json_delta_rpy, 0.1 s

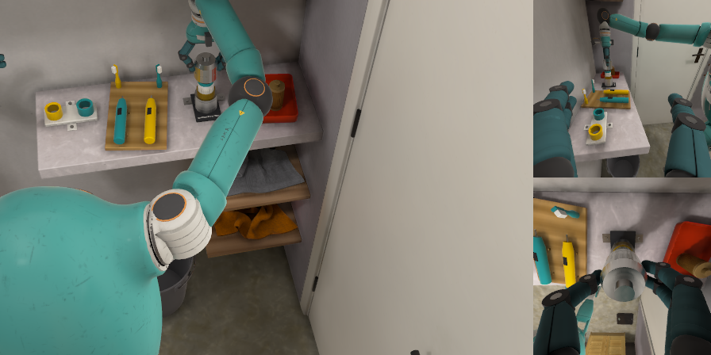R 622 -265 161, 0 0 -100, 26 -96 0, 49, tips 0 -33 145, 12 33 146, -12 34 147. L 481 208 215, 10 -99 -7, -99 -9 -6, 126, tips 0 75 145, 12 -74 147, -12 -74 147. Base. Camera -618 -320 1357, 60 -6 -80, -2 -100 6

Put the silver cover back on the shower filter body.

{"right": {"position": {"x": 0.2, "y": 0.0, "z": -9.1}, "grip": 0.27}}
